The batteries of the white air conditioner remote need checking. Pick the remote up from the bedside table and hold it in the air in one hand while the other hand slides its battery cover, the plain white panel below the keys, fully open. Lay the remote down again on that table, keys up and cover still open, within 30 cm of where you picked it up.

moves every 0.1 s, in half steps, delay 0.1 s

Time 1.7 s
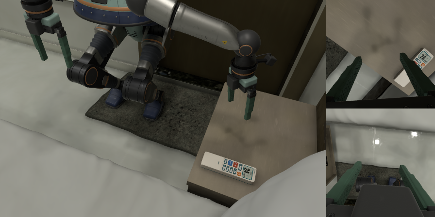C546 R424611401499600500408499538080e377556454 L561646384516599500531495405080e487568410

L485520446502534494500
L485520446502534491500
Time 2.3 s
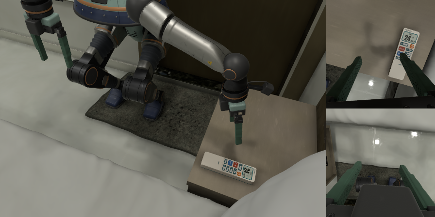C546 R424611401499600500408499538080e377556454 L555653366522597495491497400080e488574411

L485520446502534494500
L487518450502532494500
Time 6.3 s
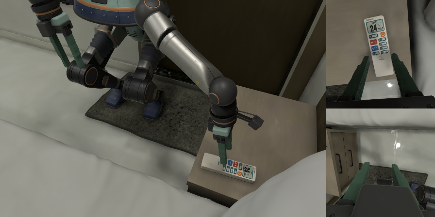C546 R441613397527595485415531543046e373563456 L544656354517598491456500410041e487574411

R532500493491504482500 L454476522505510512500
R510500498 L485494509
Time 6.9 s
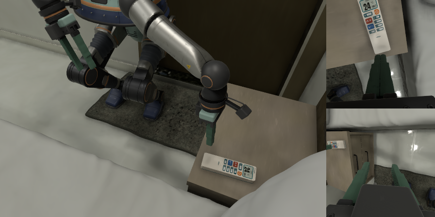C546 R447613396536591479420542543046e372566456 L535651358510599493450499414000e483571411

L516516493498494496540
L526524490498492493540
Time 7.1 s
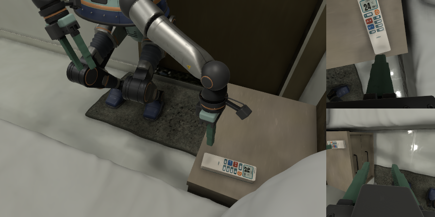C546 R447613396536591479420542543046e372566456 L536652357511599493451500413000e484572411

L531528487496490492540
L537534484496488489540
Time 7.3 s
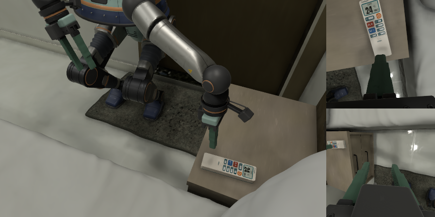C546 R447613396536591479420542543046e372566456 L539655356514599493454500411005e487575411

L537536484496486489540
L538536485496486489540
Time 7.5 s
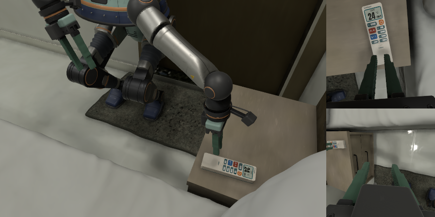C546 R447613396536591479420542543046e372566456 L543659354518598492458501409023e491578411

L538536485495488491540
L530534489496490492540
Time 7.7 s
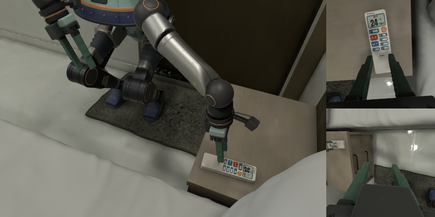C546 R447613396536591479420542543046e372566456 L547663353522597492463501407041e495582411

L520530491497494495535
L514528493498496496500
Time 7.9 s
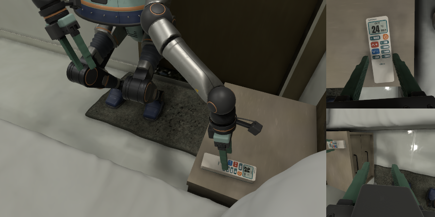C546 R447613396536591479420542543046e372566456 L550666351524597492466501406059e499584412

L511526496
L507526498
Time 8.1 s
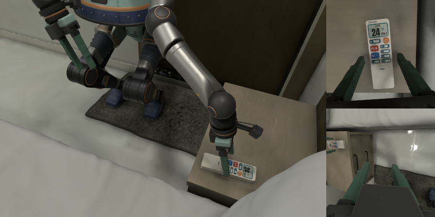C546 R447613396536591479420542543046e372566456 L551669351526596492467501405077e502586413

L504526498498500499490
L504524498
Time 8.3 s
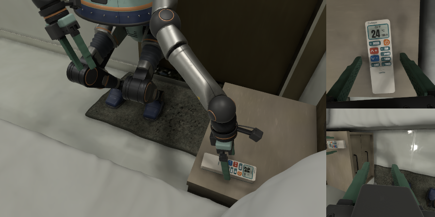C546 R447613396536591479420542543046e372566456 L552672351526596492468500405080e504588413

L501518498
L503510500
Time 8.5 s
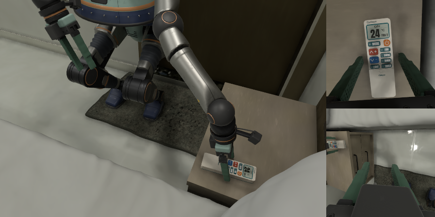C546 R447613396536591479420542543046e372566456 L552674350526596491468500405070e506589414

hold
hold
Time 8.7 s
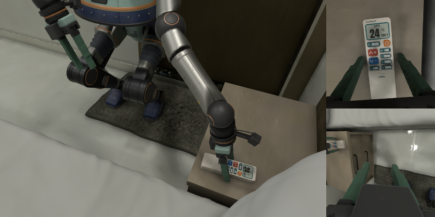C546 R447613396536591479420542543046e372566456 L552675350526596491468500405070e506589414

L500500500500500500460
L500500500502500501460
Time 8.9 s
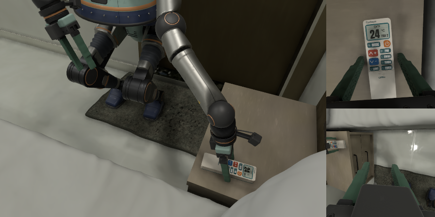C546 R447613396536591479420542543046e372566456 L552675350526596491468500405065e506589414

L500500500502500501460
L500500500500500500460
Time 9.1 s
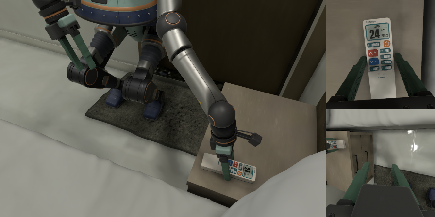C546 R447613396536591479420542543046e372566456 L552675350526596492467500405052e507589414

L500500500500500500460
L500500500500500500490
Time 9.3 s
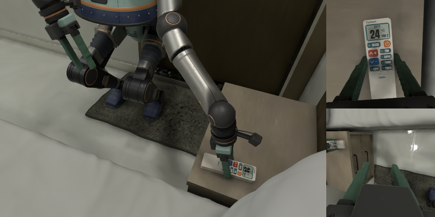C546 R447613396536591479420542543046e372566456 L552675350526596491468500405051e507589414

L500500500500500500490
L500500500500500500490
hold
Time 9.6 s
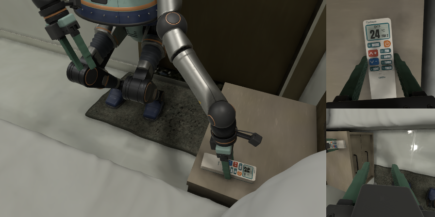C546 R447613396536591479420542543046e372566456 L552675350526596492468500405051e507589414

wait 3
R507502501497500497500 L498488499
R514506501495500493500 L497472500
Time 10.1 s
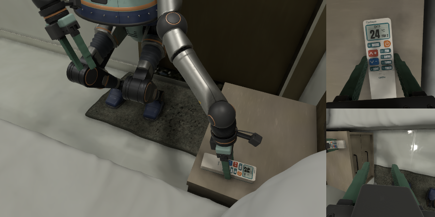C546 R447613396537591479420543542046e372566456 L552674350526596492468500405051e506589414

R523510501492500491500 L493450502499502502500
R528512500490498490500 L486438507499502504500
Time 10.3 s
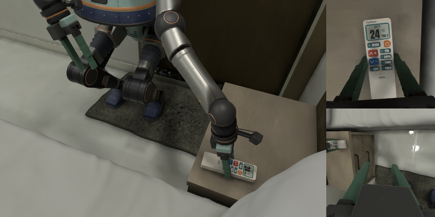C546 R449614396539589477421545542046e371568457 L552671350526596491467500405051e502586412

R536514501489498485500 L469434516501506508500
R540516502487498484500 L452440527501512514500
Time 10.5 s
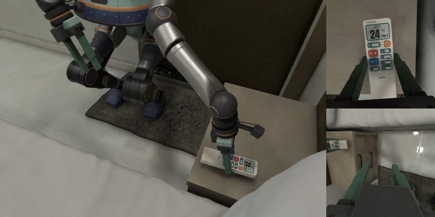C546 R452615396543587474423550539046e371570457 L550664351524597490466499406051e495581411

R542516503486500483500 L433452541502516520500
R543516501484500482500 L421464549501518524500
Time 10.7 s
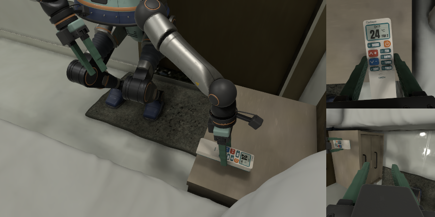C546 R457617397548582470426557536046e371574458 L544658355517598489461497408051e486575411

R543518501484498482500 L414470551502520525500
R544518503484498482500 L410470553502520525500
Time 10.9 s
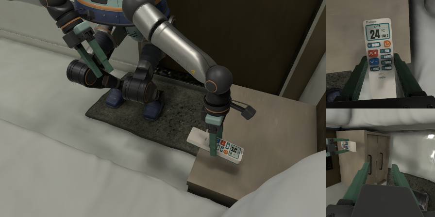C546 R463619397555575465431565531046e371578459 L533653362505599489453493412051e479570412

R544516503486498483500 L413470553501520527500
R543516501486498483500 L410468553503522528500
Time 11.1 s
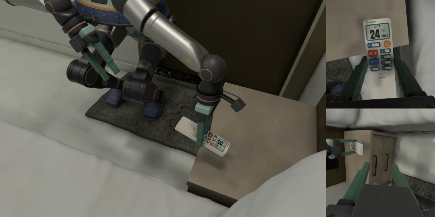C546 R466621397559571462434570528046e372582460 L526651366498599489449490414051e474565414

R542516503486498483500 L413470553503522528500
R539516503486498483500 L414470551501520527500
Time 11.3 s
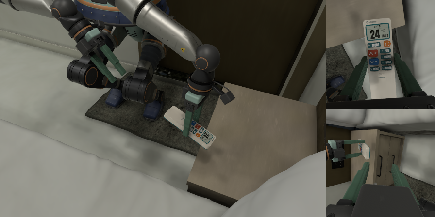C546 R471623397564565459438575524046e373586461 L517648372487599490443485419051e469560416

R536512504486498486500 L418470549501518524500
R529510503489500488500 L428474544502516523500
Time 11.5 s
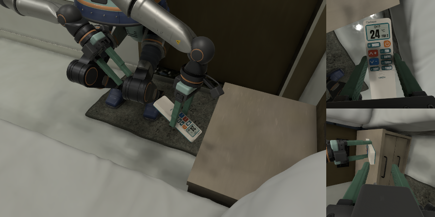C546 R475624398568559456443580519046e374590463 L508644378477597491439479423051e465557418

R522508502492500491500 L446482534503514518500
R514506501495500493500 L464486522503510513500
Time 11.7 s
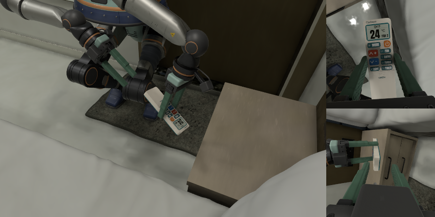C546 R478625398570554454446583516046e376593464 L500642382470595494437475427051e463554420

R506502499 L483492512
hold
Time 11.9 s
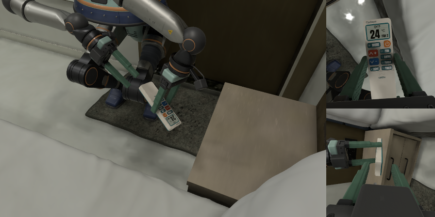C546 R480626398571552453448584515046e376593464 L497640384466594495435473428051e462554420

hold
hold
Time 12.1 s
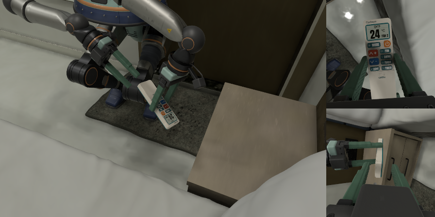C546 R480626398571552453448584515046e376593464 L497640384466594495435473428051e462554420

R515508494
R532518490497500500500
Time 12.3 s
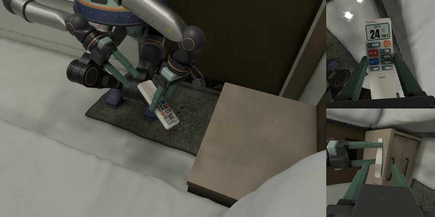C546 R481626397571552453448584515046e377594464 L497640384466594495435473428051e462554420

R541526487
R544528482
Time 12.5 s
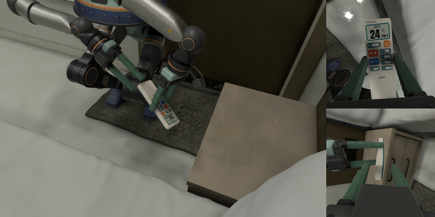C546 R485629396571552453448584514046e382595463 L497640384466594495436474428051e462554420

R546530478
R543530479500500500490
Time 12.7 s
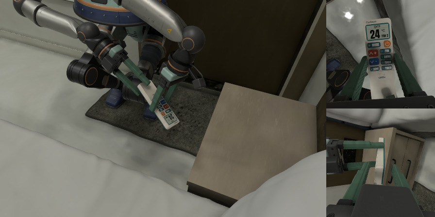C546 R490632394571552453448584514046e388595462 L497640384466594495436474428051e462554420

R534524481
R523516485
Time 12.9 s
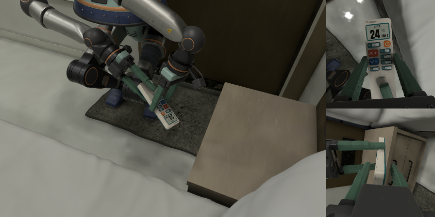C546 R494635392571552453448584514036e394595461 L497640384466594495436474428051e462554420

R512508492
R503504497
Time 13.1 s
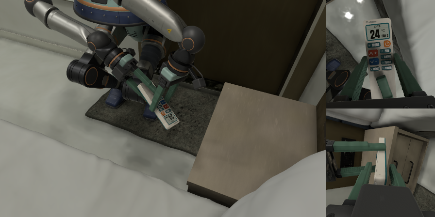C546 R496636391571552453448584514036e396594461 L497640384466594495436474428051e462554420

hold
R500500500500500500480
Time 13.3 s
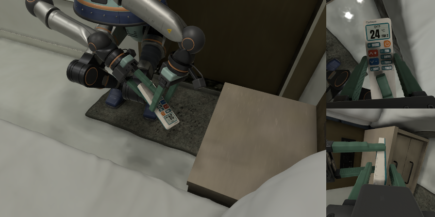C546 R496636390571552453448584514036e396594461 L497640384466594495436473428051e462554420

hold
hold
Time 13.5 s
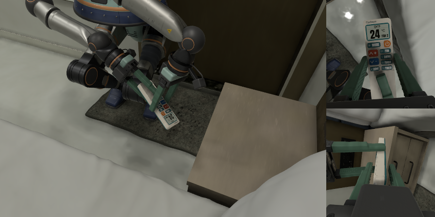C546 R496636391571552453448584514024e396594461 L497640384466594495436473428051e462554420

hold
R499500502500500500497
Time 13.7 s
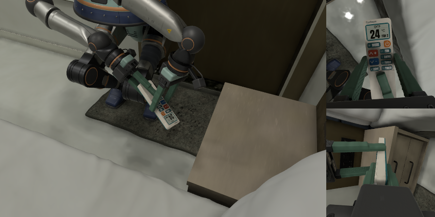C546 R496636391571552453448584514018e396594461 L497641384467594495435474428051e462554420

R494496508
R489490514
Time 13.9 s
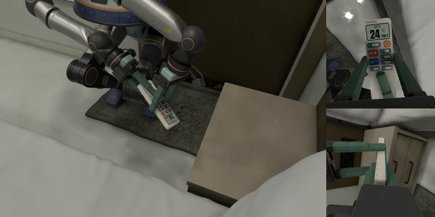C546 R495636391571552453448584514018e395594461 L497641385466594496435474428051e462554421

R483486520
R481484523
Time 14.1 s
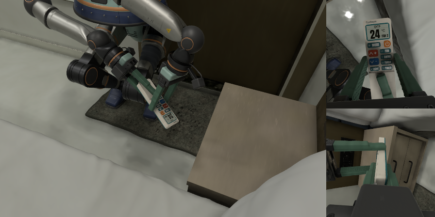C546 R494635393571552453447584514018e393595461 L497640385466594496435474428051e462554421

R480482525
R480482525 L504500495
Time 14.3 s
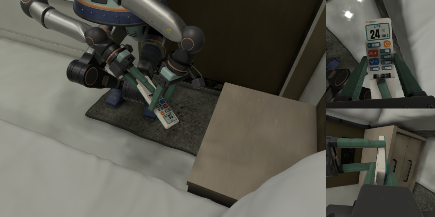C546 R492633395571552452448584514018e390596462 L497640385466594496435474428051e462554421

R480482525
R482482524
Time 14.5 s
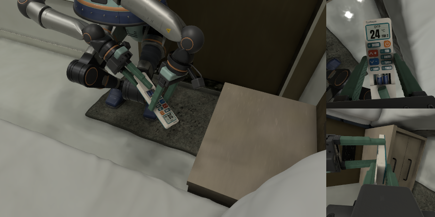C546 R490632397571552452448584514018e386597463 L497640385466594496435474428051e462554421

R484484523
R485486521
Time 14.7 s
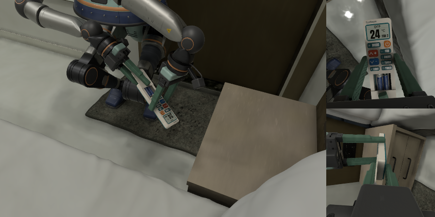C546 R488630399571552452448584514018e384597464 L496640385465594497435474429051e462553420

R490490515
hold
